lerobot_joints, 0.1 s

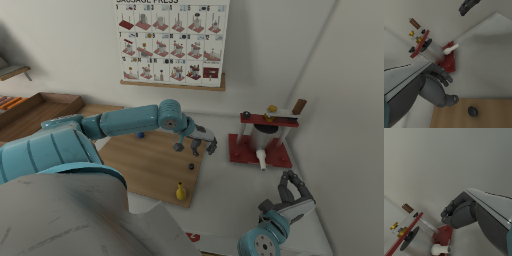R joints 37 9 -81 103 -54 -87 170, 476 46 151, 82 58 -6, 58 -82 -1, 0, tips 14 42 123, 22 50 125, 4 50 125. L joints -1 65 -4 130 54 -61 16, 394 307 90, 1 0 -100, -91 41 -1, 35, tips 15 -22 124, 24 -72 126, 6 -71 125. Torso joints 351. Base. Head 47 42. Camera 110 61 554, 50 54 -67, 74 -68 0
{"right_j1.pos": 36.7, "right_j2.pos": 8.6, "right_j3.pos": -81.0, "right_j4.pos": 102.5, "right_j5.pos": -53.8, "right_j6.pos": -86.9, "right_j7.pos": 170.1, "right_grip.pos": 0, "right_thumb_x.pos": 13.8, "right_thumb_y.pos": 41.7, "right_thumb_z.pos": 123.2, "right_index_x.pos": 21.7, "right_index_y.pos": 50.5, "right_index_z.pos": 125.4, "right_middle_x.pos": 3.8, "right_middle_y.pos": 49.5, "right_middle_z.pos": 125.2, "left_j1.pos": -1.2, "left_j2.pos": 65.1, "left_j3.pos": -4.2, "left_j4.pos": 130.0, "left_j5.pos": 54.3, "left_j6.pos": -61.1, "left_j7.pos": 15.7, "left_grip.pos": 36, "left_thumb_x.pos": 15.0, "left_thumb_y.pos": -21.9, "left_thumb_z.pos": 124.4, "left_index_x.pos": 24.1, "left_index_y.pos": -71.6, "left_index_z.pos": 125.8, "left_middle_x.pos": 6.2, "left_middle_y.pos": -71.4, "left_middle_z.pos": 125.5, "t1.pos": 351.3, "forward.pos": 0.0, "left.pos": 0.0, "turn_left.pos": 0.0, "pan.pos": 47.4, "tilt.pos": 42.4}

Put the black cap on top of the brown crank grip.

{"right_j1.pos": 36.7, "right_j2.pos": 8.6, "right_j3.pos": -81.0, "right_j4.pos": 102.5, "right_j5.pos": -53.8, "right_j6.pos": -86.9, "right_j7.pos": 170.1, "right_grip.pos": 0, "right_thumb_x.pos": 14.5, "right_thumb_y.pos": 43.3, "right_thumb_z.pos": 122.4, "right_index_x.pos": 21.6, "right_index_y.pos": 48.7, "right_index_z.pos": 125.4, "right_middle_x.pos": 3.8, "right_middle_y.pos": 48.3, "right_middle_z.pos": 124.3, "left_j1.pos": -19.4, "left_j2.pos": 68.0, "left_j3.pos": 6.2, "left_j4.pos": 130.9, "left_j5.pos": 55.1, "left_j6.pos": -52.1, "left_j7.pos": 11.5, "left_grip.pos": 36, "left_thumb_x.pos": 14.8, "left_thumb_y.pos": -21.8, "left_thumb_z.pos": 124.4, "left_index_x.pos": 24.1, "left_index_y.pos": -71.6, "left_index_z.pos": 125.9, "left_middle_x.pos": 5.9, "left_middle_y.pos": -72.0, "left_middle_z.pos": 125.6, "t1.pos": 351.3, "forward.pos": 0.0, "left.pos": 0.0, "turn_left.pos": 0.0, "pan.pos": 47.3, "tilt.pos": 42.4}
